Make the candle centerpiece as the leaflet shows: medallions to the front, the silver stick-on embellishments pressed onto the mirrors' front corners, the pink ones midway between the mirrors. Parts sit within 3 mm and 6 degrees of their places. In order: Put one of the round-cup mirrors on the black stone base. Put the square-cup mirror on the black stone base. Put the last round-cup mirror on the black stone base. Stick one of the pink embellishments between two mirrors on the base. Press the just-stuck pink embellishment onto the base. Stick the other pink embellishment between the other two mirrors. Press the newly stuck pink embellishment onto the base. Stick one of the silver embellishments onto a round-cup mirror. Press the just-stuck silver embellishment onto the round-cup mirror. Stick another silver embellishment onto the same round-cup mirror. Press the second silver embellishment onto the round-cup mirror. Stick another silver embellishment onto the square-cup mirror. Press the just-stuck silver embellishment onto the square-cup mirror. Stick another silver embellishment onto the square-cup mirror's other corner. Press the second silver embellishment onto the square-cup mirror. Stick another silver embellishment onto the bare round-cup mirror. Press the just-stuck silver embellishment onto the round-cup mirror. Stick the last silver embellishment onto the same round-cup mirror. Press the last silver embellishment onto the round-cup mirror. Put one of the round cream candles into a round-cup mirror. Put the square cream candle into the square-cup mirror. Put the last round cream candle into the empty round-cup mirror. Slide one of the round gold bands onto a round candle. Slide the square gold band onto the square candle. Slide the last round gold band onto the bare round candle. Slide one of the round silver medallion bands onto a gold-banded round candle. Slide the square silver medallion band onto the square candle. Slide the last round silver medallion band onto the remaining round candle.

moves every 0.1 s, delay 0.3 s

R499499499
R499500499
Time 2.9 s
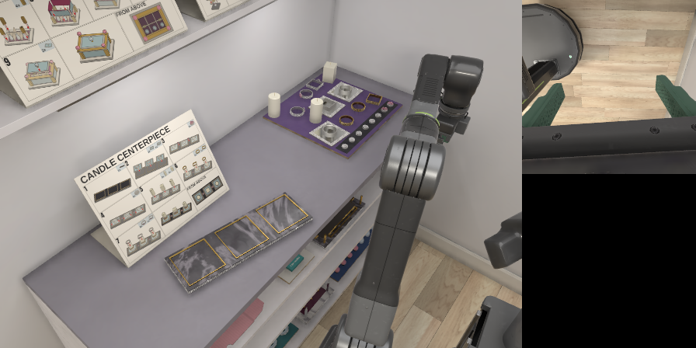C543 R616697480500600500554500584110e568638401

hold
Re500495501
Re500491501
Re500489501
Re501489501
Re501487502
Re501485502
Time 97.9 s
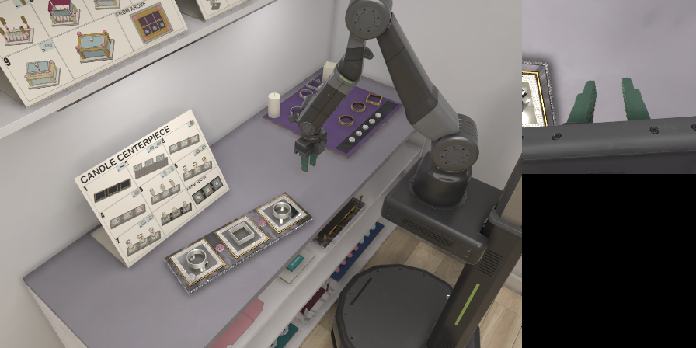C543 R543760539500600500568501573031e566614516

R535501539501498499500
R535501539
R535501539500498500500
R534501539
R534502539501499499500
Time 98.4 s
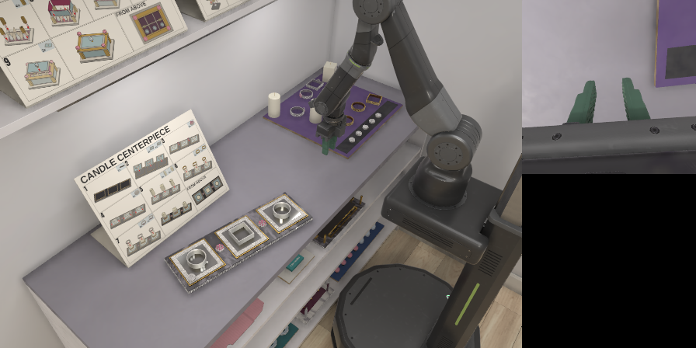C543 R562760561500600500566500576031e576615534

R533503537501498499500
R530505534
R521508524
R511510513
R505507505
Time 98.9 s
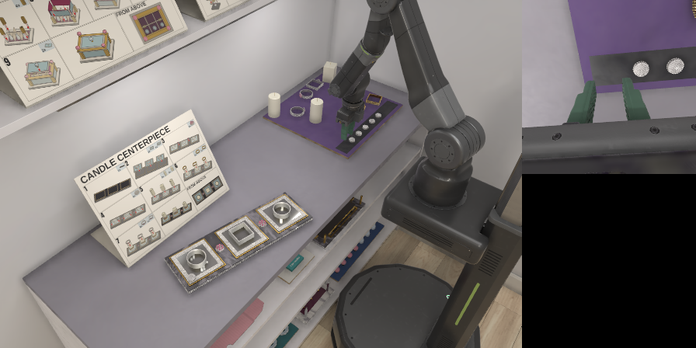C543 R581762583500600499563501578031e588618551

hold
hold
hold
hold
hold
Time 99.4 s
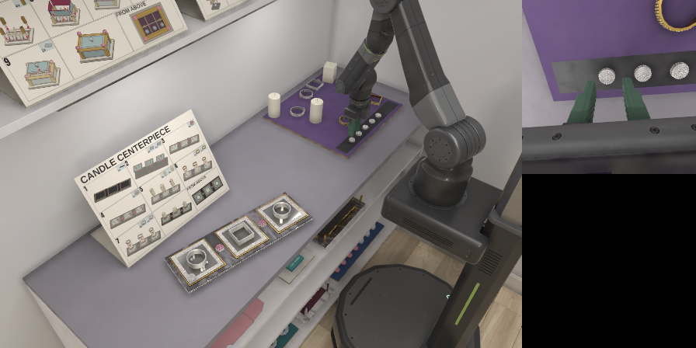C543 R585765589500600500563500578031e589620555

R499499498
hold
R500500498
hold
hold
R500499499
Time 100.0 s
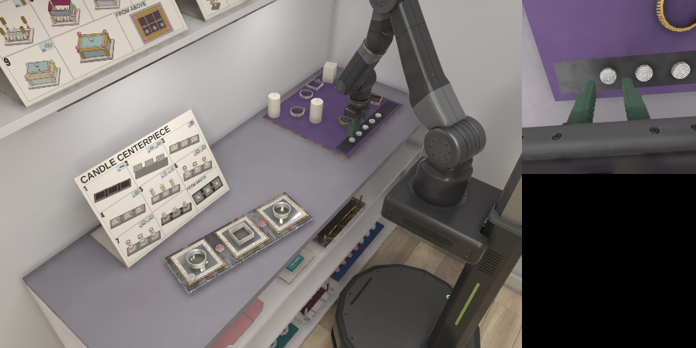C543 R585765588500600500563500578031e588620555

R500502499
R500509499
R500513499
R500514499
R501512499
R501508499
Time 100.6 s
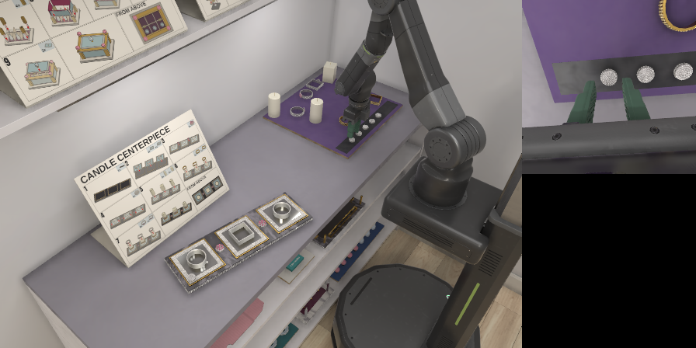C543 R585768588500600500563500578031e586623557

R500504499
R500502499
hold
hold
hold
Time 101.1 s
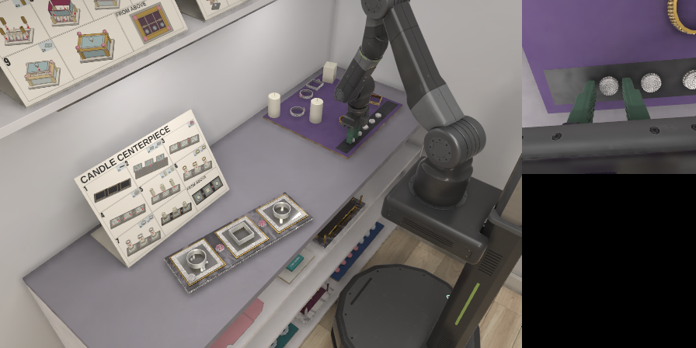C543 R585773588500600500563500578031e585627559

R500499499500499500479
hold
hold
hold
hold
hold
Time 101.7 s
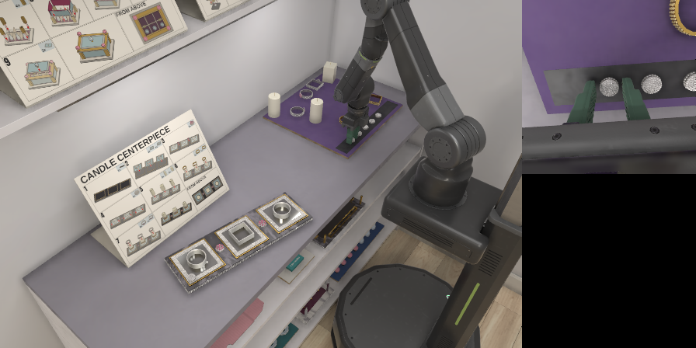C543 R585773588500600500562500578022e585627559

R501499499
R501498499
R500492499
R499483498
R492477489
R481477476500501500500
R472482465500502500500
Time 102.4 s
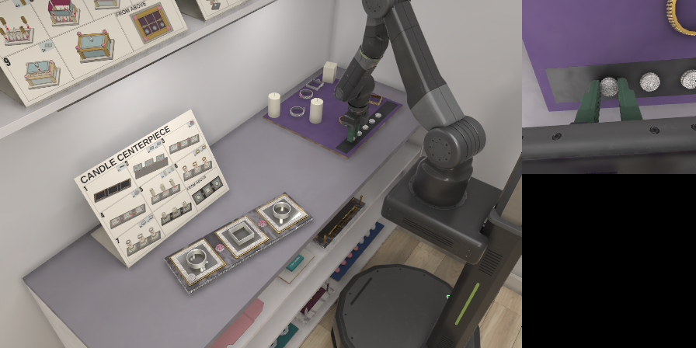C543 R585770588500600500562500578020e586624557

R467488459500502501500
R466494457500502501500
R467497457500502500500
R466498458500502500500
R466498458499502501500
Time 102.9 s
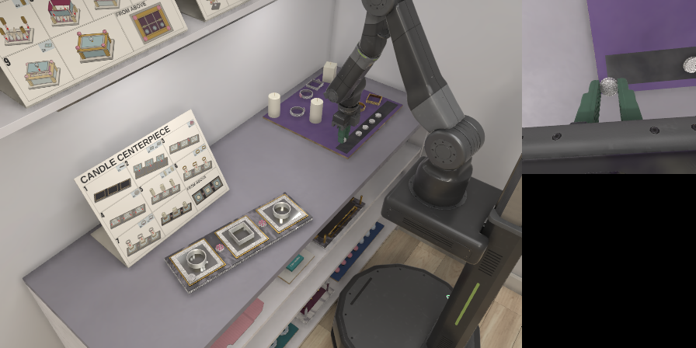C543 R570762569500600501565500576020e578616539

R466498457499502501500
R466499457500502500500
R466499457500502500500
R465499458499502501500
R465499458499503501500
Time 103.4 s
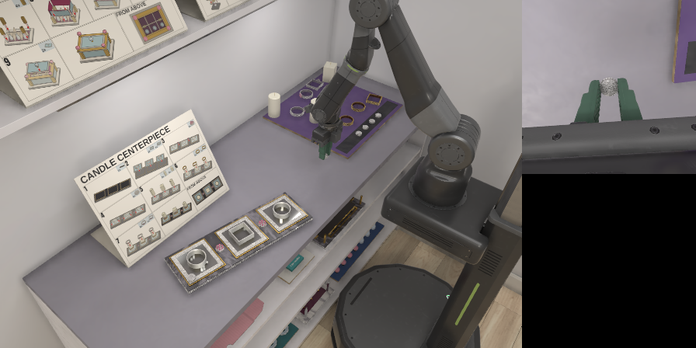C543 R551761546501600501568499574020e567615520

R466499458
R466498458499502501500
R467498458499503501500
R466499458500503500500
R466499458500502500500
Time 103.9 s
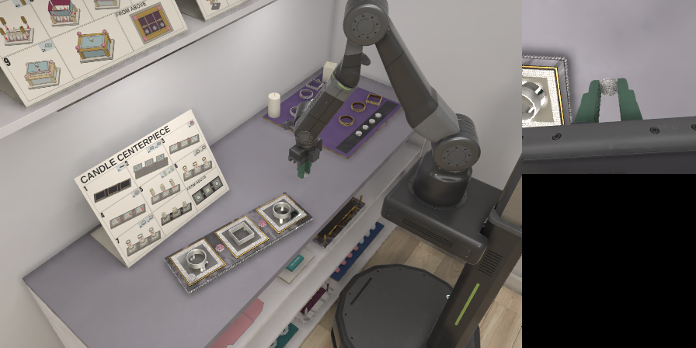C543 R531760522500600500571500570020e561616502

R466498458499502501500
R467498458499502501500
R467498459499502500500
R467498459500502500500
R467499459500503500500
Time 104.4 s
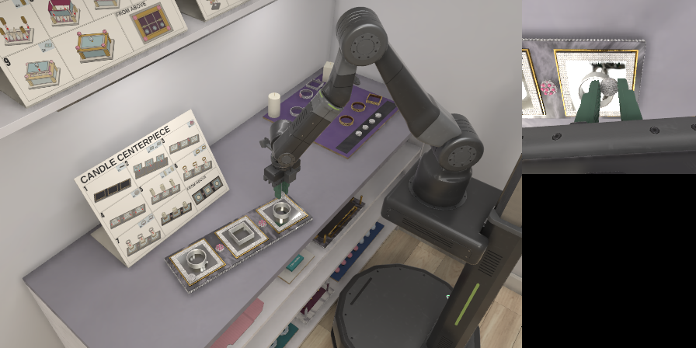C543 R512760498500600501574500567020e556620486

R467498458
R466498459499502501500
R467498459499502501500
R467499459500502501500
R467499458500502501500
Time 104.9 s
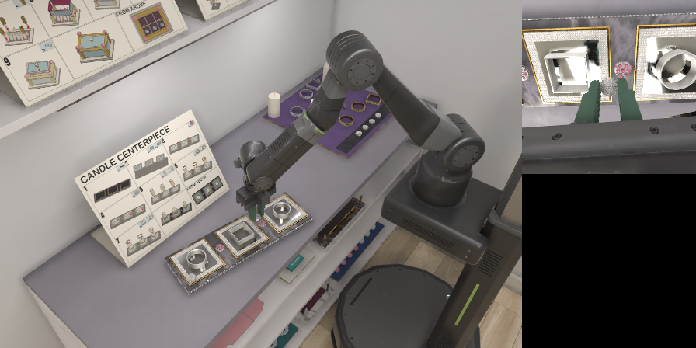C543 R495759477501600501577499564020e552626475

R467500459499502500500
R469501461499502500500
R475504469
R484508480
R493508490
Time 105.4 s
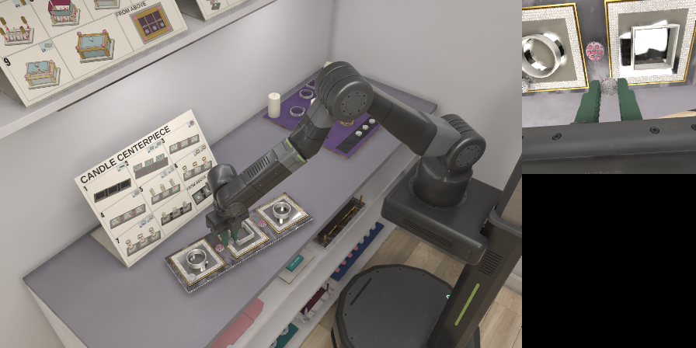C543 R475760452501600500580499560020e545641461

R498504497
hold
hold
hold
hold
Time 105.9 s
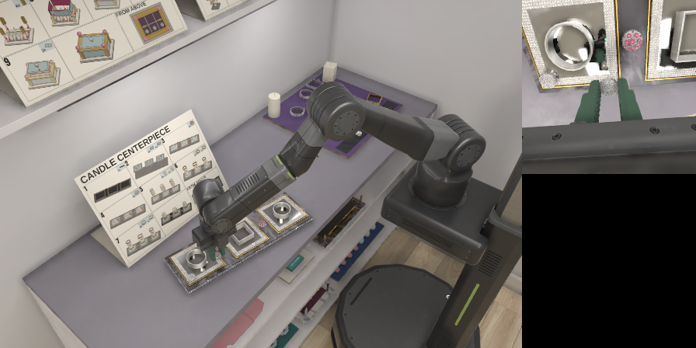C543 R470763446500600500580500560020e542647457

hold
R502498501
hold
R502499501
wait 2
R501505500
R501511500
R501514500
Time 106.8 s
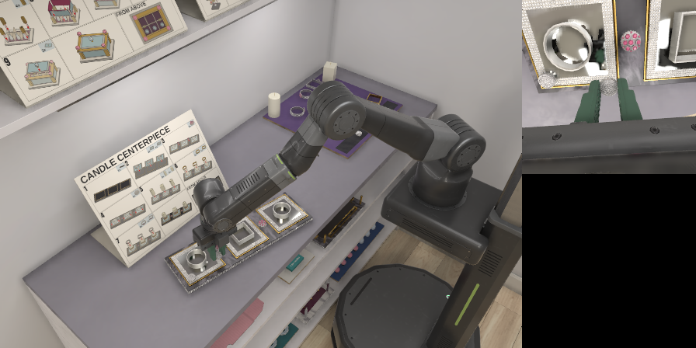C543 R470763447500600500580500560020e542646458

R501513500
R501509500
R501505500
R502504501
R502503501
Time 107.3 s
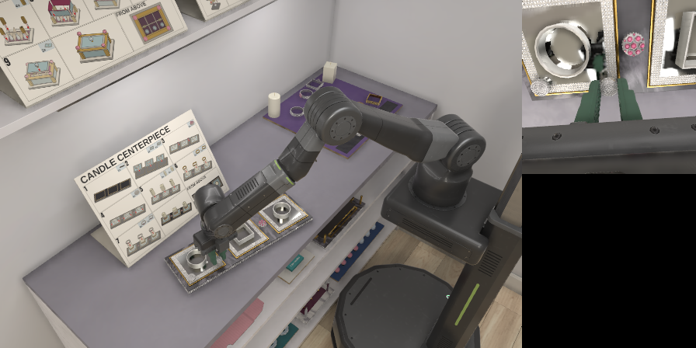C543 R470769446500600500580500560020e541650457

hold
hold
R501500500500501500511
hold
hold
hold
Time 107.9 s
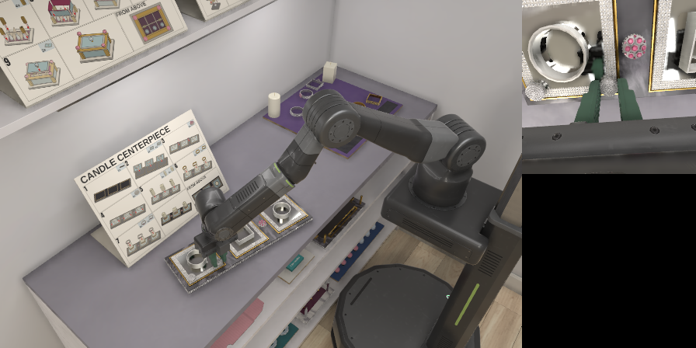C543 R470771447500600500580500560020e540651457

hold
hold
R501495500
R501488500
R505488503
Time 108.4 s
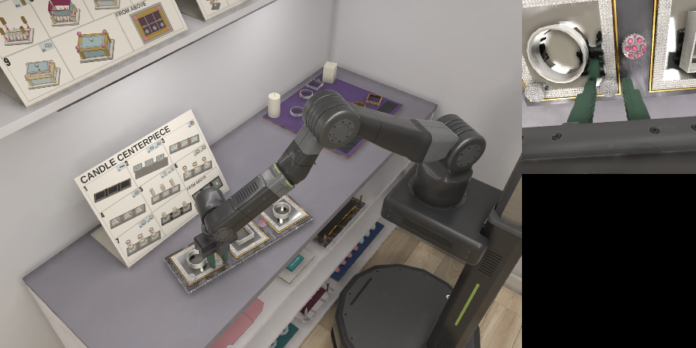C543 R470771447500600500580500560031e540652457

R514493509
R515498510
R508502506
R502504501
R501505500
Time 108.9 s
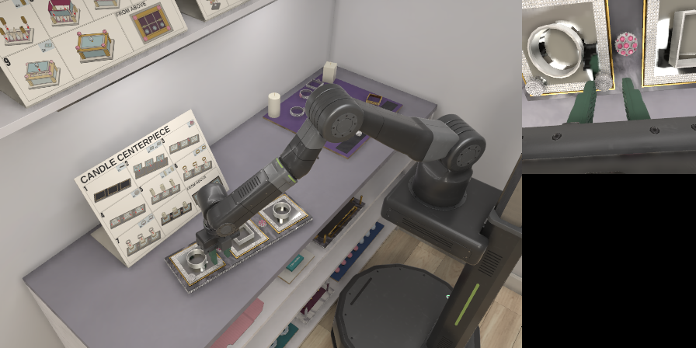C543 R474767449500600500580500560031e542646458

R501503500
hold
hold
R501499501
R502494501
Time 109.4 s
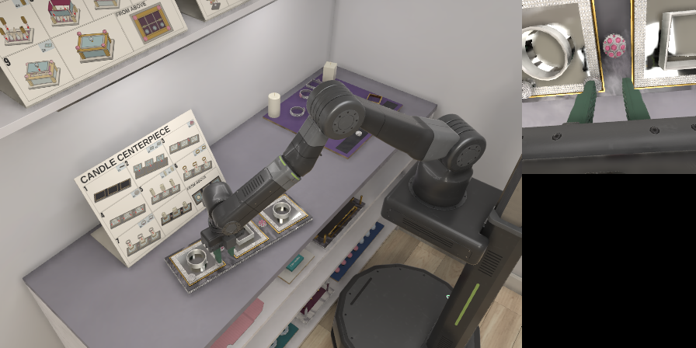C543 R474769450500600500580500560031e542647458

R505488505
R510484512500499500500
R520487523
R528490533500499500500
R532493538500498500500
R533496540501498500500
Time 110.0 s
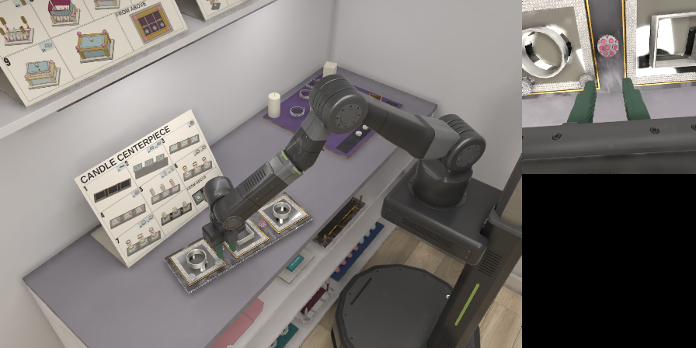C543 R476765452500600500580500560031e544642460

R533498540501498500500
R533499540500498500500
R534499541
R534499541500498500500
R534499540
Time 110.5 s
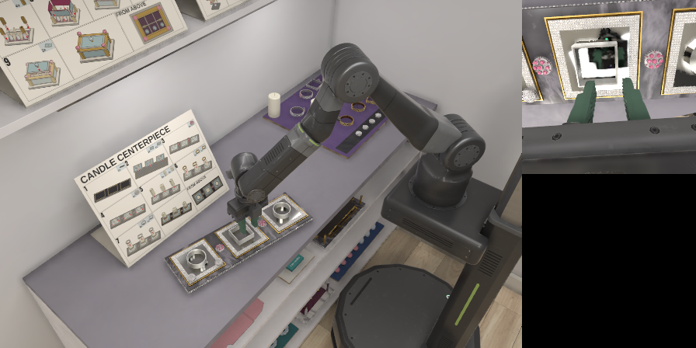C543 R493762473500600500578500563031e550630471

R534499540501498500500
R534499540501498500500
R534499540500498500500
R533499541500498500500
R533499541501498499500
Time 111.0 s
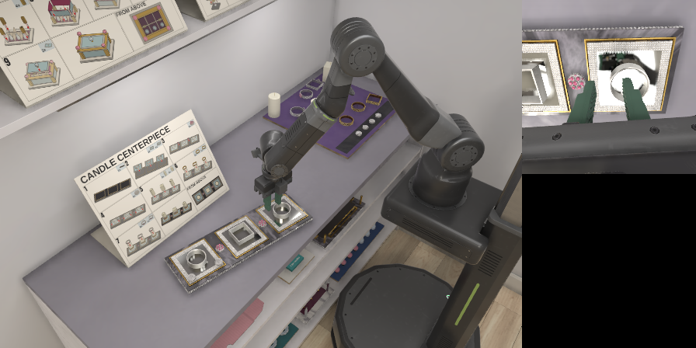C543 R513762498499600500575500566031e555621487

R534499540501498499500
R534500540500498500500
R534499541500498500500
R534499541501497500500
R534499540501497500500
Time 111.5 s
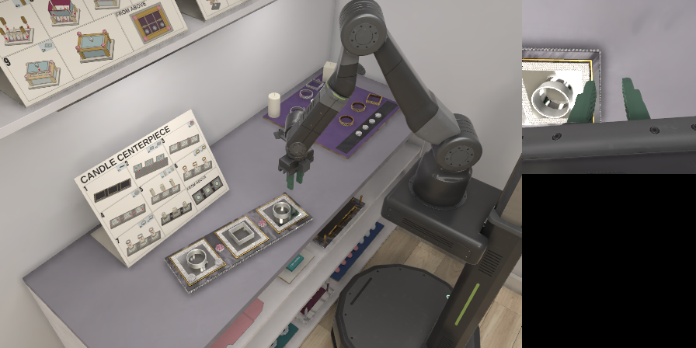C543 R529762518500600500573500569031e559617499

R534499540
R533499540500498500500
R533499540
R534499541501498499500
R534500540501498499500
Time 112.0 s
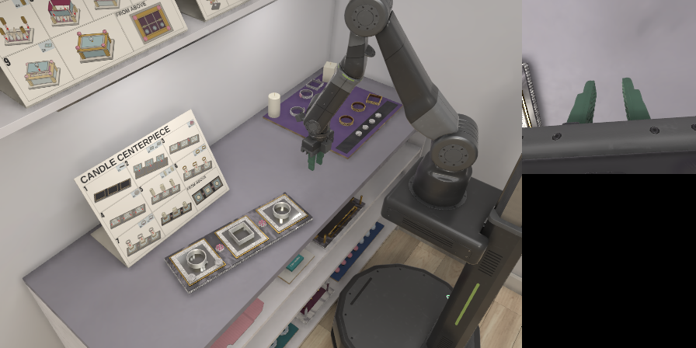C543 R549761543500600500569501572031e567615521

R533500540501498500500
R533499541501498500500
R533499541501498500500
R533499540501498500500
R533500540500498499500
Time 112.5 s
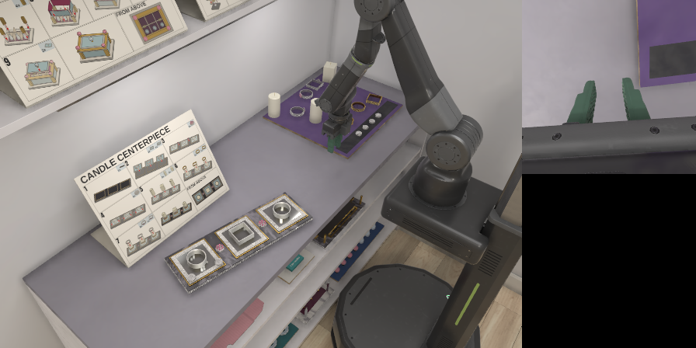C543 R567761566499600500566501575031e578615539

R533501539500498499500
R531502538
R529503535501499500500
R521507524
R511509513
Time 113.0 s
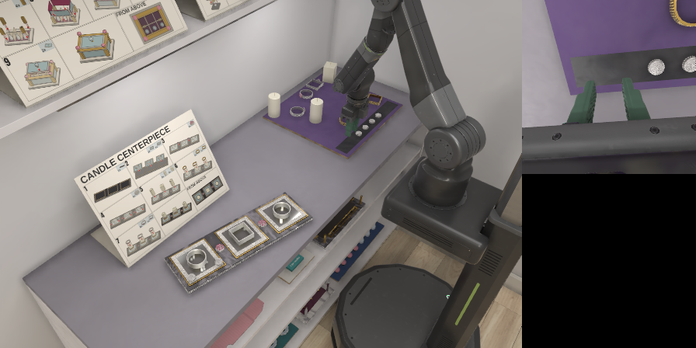C543 R585762588499600499564501577031e591618554

R504506505
hold
hold
hold
hold
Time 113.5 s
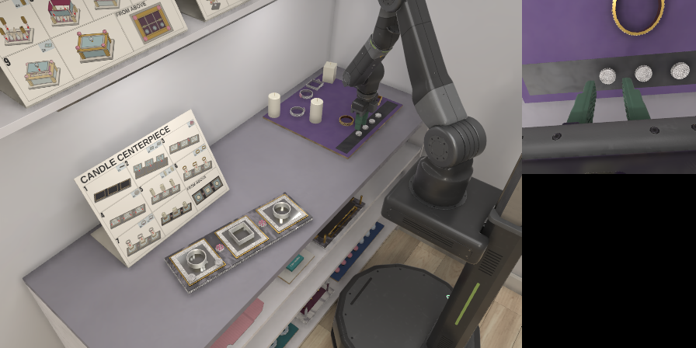C543 R593765598499600500563501578031e595622561

hold
R499499498
hold
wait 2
R500506498
R500512498500499500500
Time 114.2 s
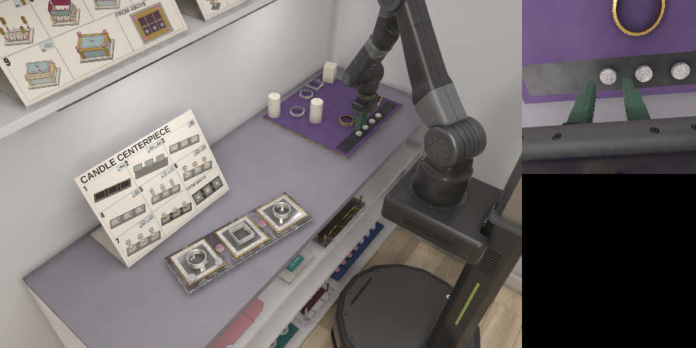C543 R593765598500600500563500578031e595622560

R500515498
R500514498
R500510498
R500506498
R500503499
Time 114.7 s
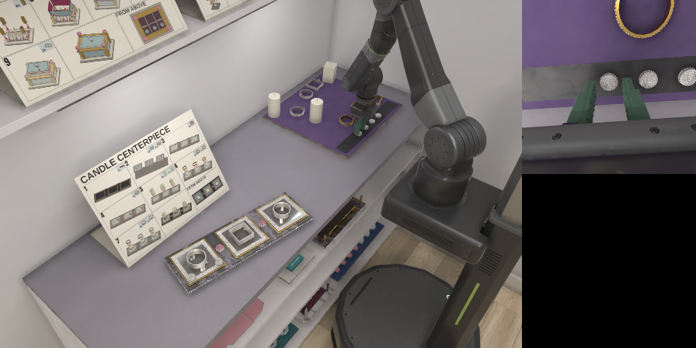C543 R592772598500600500562500578031e592626564

hold
hold
hold
R501499499500500500479
hold
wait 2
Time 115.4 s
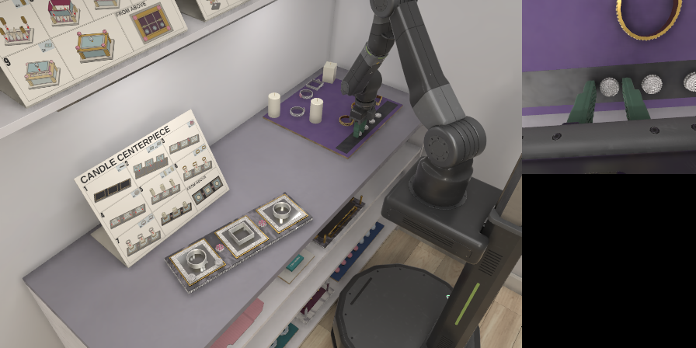C543 R593773598500600500562500578031e592628565

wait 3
R500499499
R499493498
R499483497
R493476489
R482476476500501500500
